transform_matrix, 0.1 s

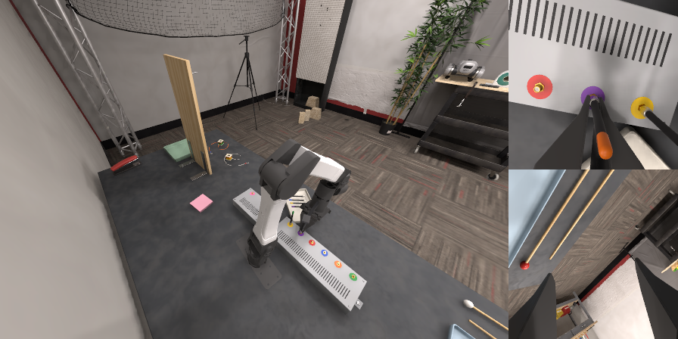R 363 -298 176, 74 4 -67, 37 81 46, 75. L 240 266 63, -30 -4 -95, -16 99 1, 8. Camera -112 70 656, 44 63 -64, 82 -57 0
right matrix: -0.560 0.372 0.740 0.363 0.591 0.806 0.042 -0.298 -0.581 0.461 -0.671 0.176; gripper: 0.075
left matrix: -0.941 -0.161 -0.297 0.240 -0.156 0.987 -0.041 0.266 0.300 0.008 -0.954 0.063; gripper: 0.008

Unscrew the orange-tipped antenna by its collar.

right matrix: -0.559 0.373 0.740 0.363 0.592 0.805 0.041 -0.298 -0.581 0.461 -0.671 0.176
left matrix: -0.923 -0.250 -0.292 0.239 -0.240 0.968 -0.067 0.265 0.300 0.008 -0.954 0.063; gripper: 0.024
